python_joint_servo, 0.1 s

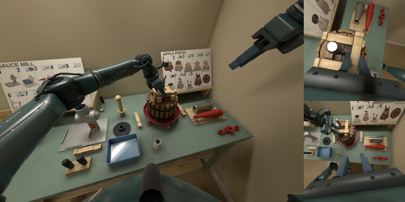R joints 116 66 -74 110 -75 95 20, 427 -267 455, 43 24 -87, 49 -87 0, 35. L joints 87 9 -82 62 -83 68 -26, 581 -66 235, 12 -49 -87, -97 -24 0, 23. Torso joints 365. Base. Head 0 40. Camera 114 0 563, 77 0 -64, 0 -100 0
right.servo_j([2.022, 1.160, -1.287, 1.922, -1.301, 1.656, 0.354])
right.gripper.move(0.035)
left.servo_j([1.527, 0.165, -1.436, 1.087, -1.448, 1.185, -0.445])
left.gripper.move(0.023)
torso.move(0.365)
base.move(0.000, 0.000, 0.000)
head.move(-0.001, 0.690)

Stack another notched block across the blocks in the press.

left.servo_j([1.524, 0.165, -1.437, 1.090, -1.450, 1.182, -0.445])
left.gripper.move(0.038)
head.move(-0.004, 0.690)
